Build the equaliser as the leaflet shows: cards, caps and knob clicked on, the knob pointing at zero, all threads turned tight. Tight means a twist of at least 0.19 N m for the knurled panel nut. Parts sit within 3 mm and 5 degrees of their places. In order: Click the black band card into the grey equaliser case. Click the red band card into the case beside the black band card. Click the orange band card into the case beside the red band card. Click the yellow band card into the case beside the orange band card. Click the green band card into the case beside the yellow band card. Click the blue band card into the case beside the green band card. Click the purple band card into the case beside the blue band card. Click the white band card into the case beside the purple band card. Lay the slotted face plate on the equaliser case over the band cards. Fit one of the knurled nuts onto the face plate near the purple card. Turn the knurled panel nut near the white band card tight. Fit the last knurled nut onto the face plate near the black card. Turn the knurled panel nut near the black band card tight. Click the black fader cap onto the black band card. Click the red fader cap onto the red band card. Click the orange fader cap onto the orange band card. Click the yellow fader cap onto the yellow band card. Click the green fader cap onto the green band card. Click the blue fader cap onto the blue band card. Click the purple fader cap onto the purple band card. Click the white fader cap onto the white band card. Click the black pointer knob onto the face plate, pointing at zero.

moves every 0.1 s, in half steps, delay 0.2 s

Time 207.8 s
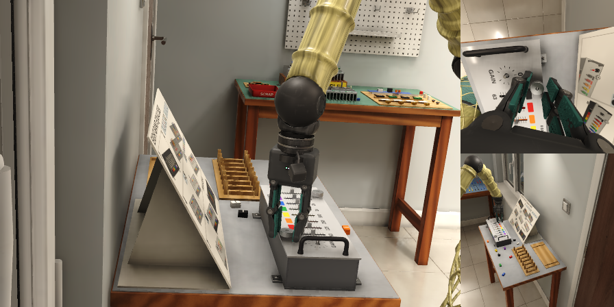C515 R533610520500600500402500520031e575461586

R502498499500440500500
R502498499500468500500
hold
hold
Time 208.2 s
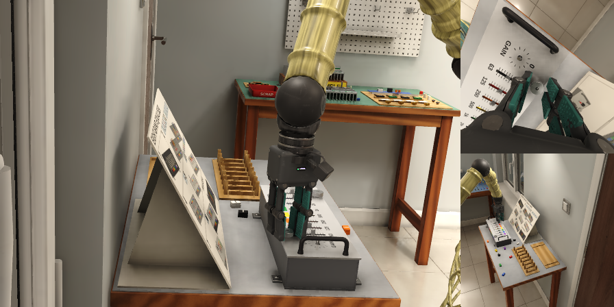C515 R533610520500600500409500458031e567464595

R502500499500500500469
hold
hold
hold
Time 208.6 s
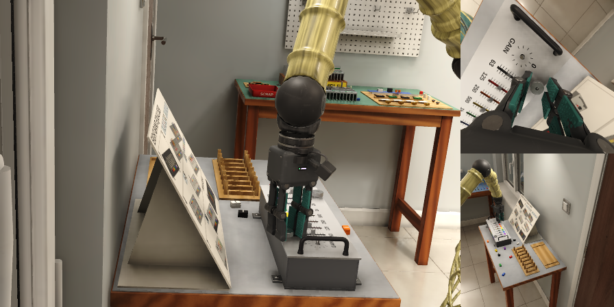C515 R533610520500600500411500454031e566464595

R500498500500508500500
R500498500500546500500
R501500502499586498500
R500500500502604499500
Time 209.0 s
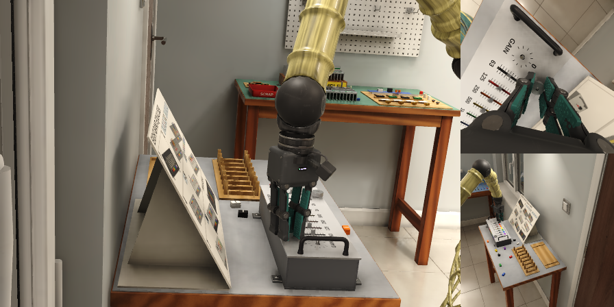C515 R533610520500600500410500456020e566464595

R501500502502608499500
R501500502502608499500
R501500502502606499500
R499500503502606499500
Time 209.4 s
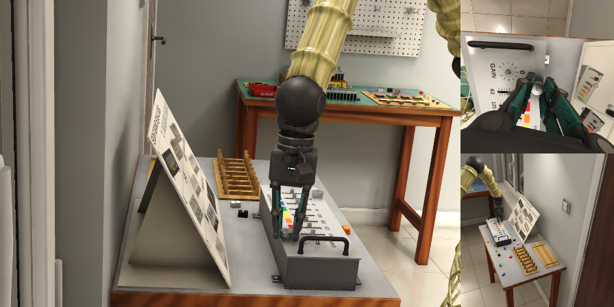C515 R533610520500600499404500526020e576460585

R499500503502608499500
R499500503502608499500
R500500504503606501500
R500500504503606501500
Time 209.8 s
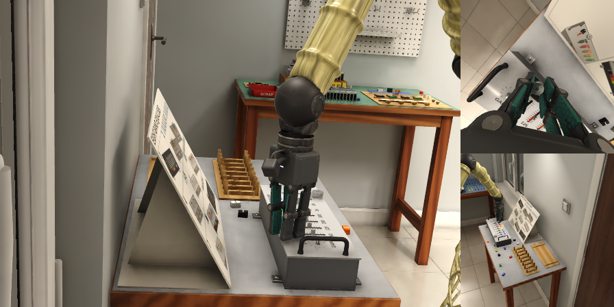C515 R533610520501600499453501588020e587459573

R500500504503608501500
R500500504502608499500
R498500505504606498500
R498500505504606498500
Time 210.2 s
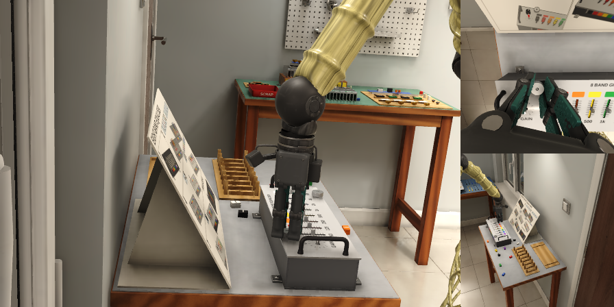C515 R533610520500600499532501595020e599461561

R499500507503606501500
R499500507503608501500
R499500507503604501500
R499500507504584500500
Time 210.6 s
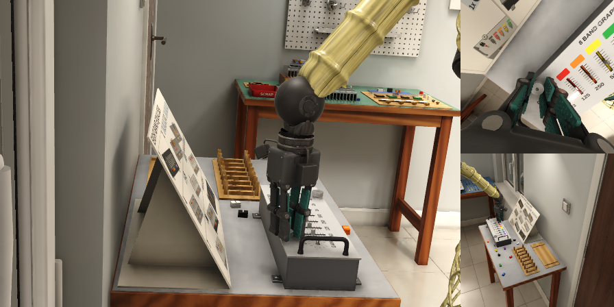C515 R533610519501600499591500542020e611466550

R499500507504562500500
R499500507503536501500
hold
hold
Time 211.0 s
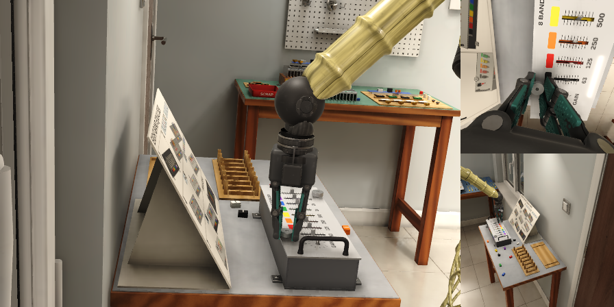C515 R533610519501600499598499481020e619472541

R497500508503532501500
R499500507502556499500e512512488
R499500507503542501500
hold
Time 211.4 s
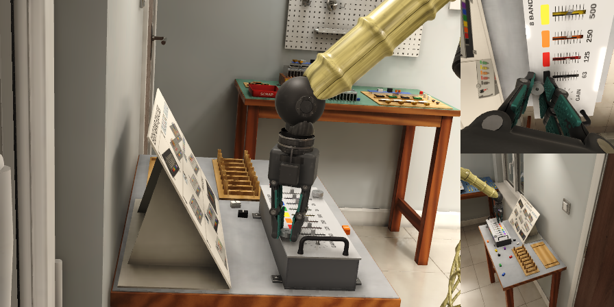C515 R533610519500600499594499467021e621473540

hold
R497502508500502500510
hold
hold
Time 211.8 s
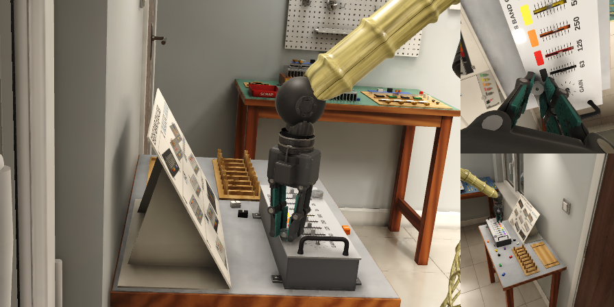C515 R533610519500600499587500451021e622474539

hold
R504498498
hold
hold
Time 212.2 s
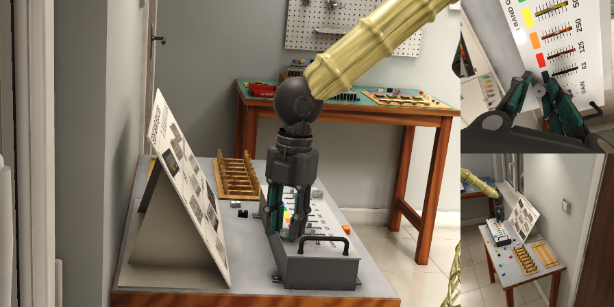C515 R532610520500600499587499450032e621474539

hold
R501478502500498500500
R499456507500492500506
R491452528500476500500
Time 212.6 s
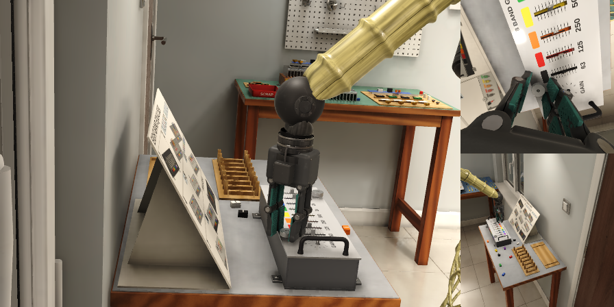C515 R533610520500600500587499451032e622474539

R484466550500456500500
R474490572500430500500
R468506592502410499500
R467512604500402500500
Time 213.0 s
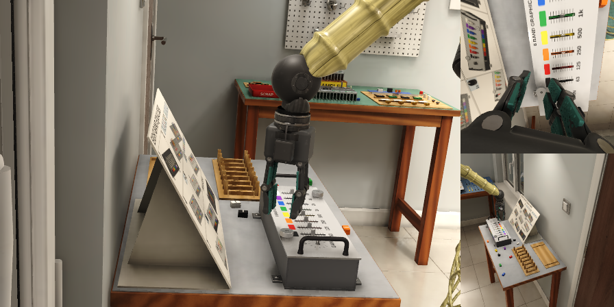C515 R530601528500600499597500474038e620466545

R468512606500398500500
R468512606500396500500
R465512605500396500500
R467512604500398500500
